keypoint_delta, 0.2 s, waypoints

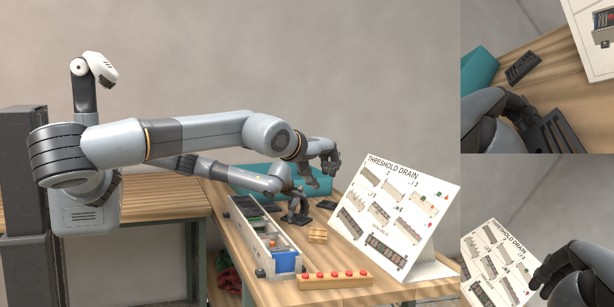R 207 236 833, 39 87 31, 68 -50 54, 31, tips 17 23 124, 26 71 124, 6 70 124, -13 40 66. L 258 549 1378, 1 100 1, -66 1 -75, 73, tips 17 -1 123, 28 -90 125, 6 -90 124, -13 -41 62. Base. Camera 565, 0 21 98, 100 0 0

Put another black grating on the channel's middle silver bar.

R500500500t500500500i499499500m500500500r500500500 L500502500510501513490500491t501475499i499511500m500511499r500500497 B500500500
